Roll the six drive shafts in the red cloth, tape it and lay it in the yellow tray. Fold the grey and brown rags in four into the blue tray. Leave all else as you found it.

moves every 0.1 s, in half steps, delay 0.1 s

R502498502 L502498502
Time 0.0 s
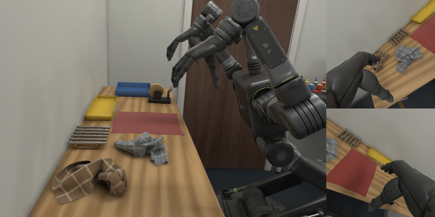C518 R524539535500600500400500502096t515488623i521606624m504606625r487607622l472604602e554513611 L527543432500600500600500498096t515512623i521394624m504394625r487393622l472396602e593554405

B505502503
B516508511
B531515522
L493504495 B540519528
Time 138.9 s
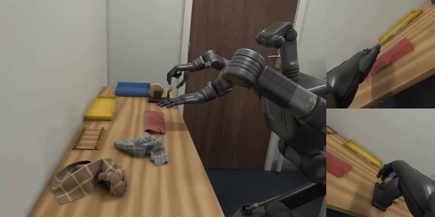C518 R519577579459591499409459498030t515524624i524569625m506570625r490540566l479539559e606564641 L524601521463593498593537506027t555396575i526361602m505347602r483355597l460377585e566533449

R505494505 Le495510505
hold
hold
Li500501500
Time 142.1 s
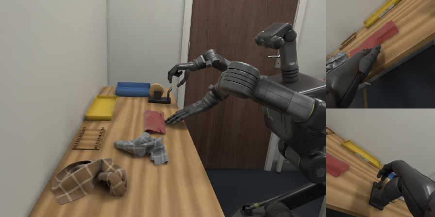C518 R520577581458591499409458499030t515524624i524569625m506570625r490540566l479539559e609566642 L536613522490599506599509506028t555396575i526360601m505347602r483355597l460377585e562541445

L522498500
L522494500500500502500
L518486501501498506500
L514476503500498510500
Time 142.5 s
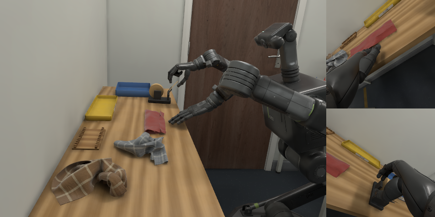C518 R520577581458591499409458499030t515524624i524569625m506570625r490540566l479539559e609566642 L540613522489599506599510506028t555396575i526360601m505347602r483355597l460377585e562541446

L508474499500500512500
L506480499500500510500
L502488498
L502494498500500502500
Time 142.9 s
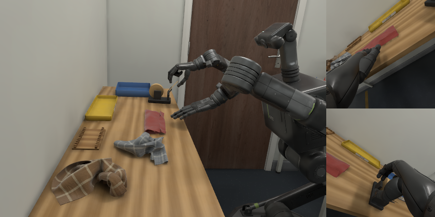C518 R520577581458591499409458499030t515524624i524569625m506570625r490540566l479539559e609566642 L541609523482598506598518507028t555396575i526360601m505347602r483355597l460377585e563538448

hold
hold
L488500498499500504500
L474504497499500508500e499500506
L454508496499498514500e497504506
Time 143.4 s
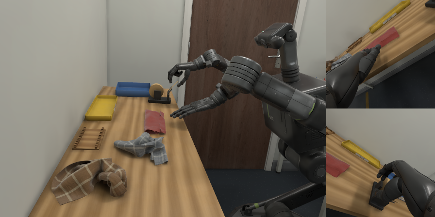C518 R520577581458591499409458499030t515524624i524569625m506570625r490540566l479539559e609566642 L539609523480598506598520507028t555396575i526360601m505347602r483355597l460377585e563538448

L442510495501498518500e494508509
L434516494500498520500
L434510496500498522500
L440512495498498520500
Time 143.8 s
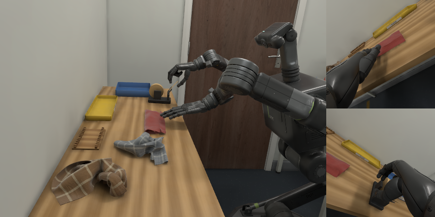C518 R520577581458591499409458499030t515524624i524569625m506570625r490540566l479539559e609566642 L526611522468595505594532508028t555396575i526360601m505347602r483355597l460377585e563540449

R502496498 L448514495499500516500
L462516495500500510500e495514507
L476518496e495514505
L486514497e493520503
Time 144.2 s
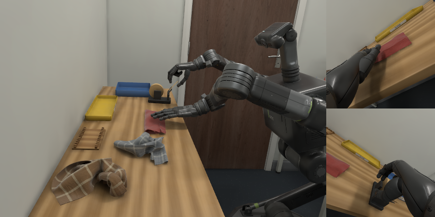C518 R519577581458591499409458499030t515524624i524569625m506570625r490540566l479539559e609566642 L516615521459591504591541508028t555396575i526360601m505347602r483355597l460377585e561544451

L494512499e492526499
L496512497e491528492
L498508498e493526495
L500508498e494520497
